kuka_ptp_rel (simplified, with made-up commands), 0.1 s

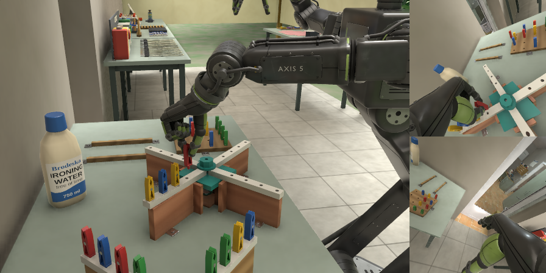R joints 101 80 -47 114 -87 108 -148, 353 -381 383, 0 0 -100, 100 0 0, 96, tips 15 -12 123, 21 106 124, 4 106 125, -13 107 122, -28 104 102. L joints 105 65 -109 84 110 -50 -22, 553 356 149, 1 0 -100, -82 57 -1, 0, tips 16 -37 124, 18 -56 125, 6 -45 63, -11 -42 56, -22 -42 51. Torso joints 425. Base. Camera 506 1062 464, 1 -93 -38, -100 -2 0

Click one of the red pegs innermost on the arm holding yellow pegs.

L: PTP_REL {A1 -0.13, A2 0.02, A3 0.07, A4 -0.22, A5 0.14, A6 -0.02, A7 -0.30}
